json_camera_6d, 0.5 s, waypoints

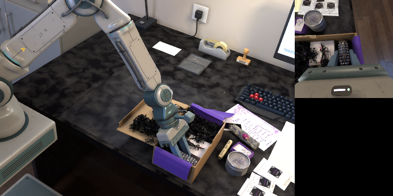R 117 189 1094, 38 88 28, -53 46 -71, 35. Camera 1645, 7 -77 -64
{"arm": {"position": [0.117, 0.189, 1.094], "rotation": [0.753, -0.123, -0.646, -0.535, 0.458, -0.710], "gripper": 0.035}}

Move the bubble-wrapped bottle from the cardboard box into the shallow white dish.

{"arm": {"position": [0.117, 0.110, 1.045], "rotation": [0.756, -0.126, -0.642, -0.528, 0.462, -0.713], "gripper": 0.031}}
